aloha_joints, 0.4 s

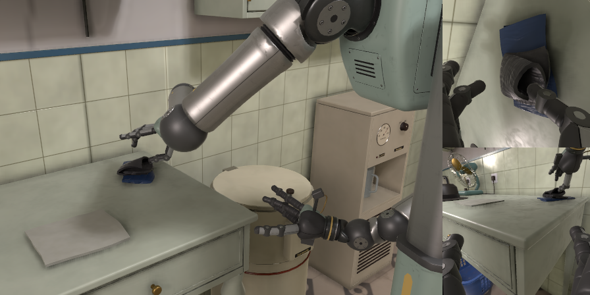R joints -8 6 -77 72 24 34 92, 232 242 859, 55 82 12, 83 -56 4, 126, tips 0 -76 144, 23 102 130, 0 74 147, -23 103 129. L joints 21 42 -27 92 -34 -84 114, 603 455 918, 37 57 -73, -40 -62 -68, 51, tips 0 23 145, 23 -75 146, 0 -46 146, -23 -86 142. Torso joints 847. Camera -634 701 1393, 87 -34 -34, -37 -93 0
[0.371, 0.725, -0.473, 1.604, -0.600, -1.458, 1.985, 0.40, 0.000, 0.023, 0.145, 0.023, -0.075, 0.146, 0.000, -0.046, 0.146, -0.023, -0.086, 0.142, -0.146, 0.111, -1.350, 1.255, 0.422, 0.590, 1.601, 1.00, 0.000, -0.076, 0.144, 0.023, 0.102, 0.130, 0.000, 0.074, 0.147, -0.023, 0.103, 0.129, 0.847]

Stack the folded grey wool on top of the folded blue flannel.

[0.414, 0.734, -0.439, 1.536, -0.805, -1.364, 1.831, 0.40, 0.000, 0.023, 0.145, 0.023, -0.068, 0.148, 0.000, -0.046, 0.146, -0.023, -0.088, 0.141, -0.146, 0.112, -1.351, 1.259, 0.422, 0.587, 1.600, 1.00, 0.000, -0.076, 0.144, 0.023, 0.104, 0.127, 0.000, 0.074, 0.147, -0.023, 0.102, 0.129, 0.846]
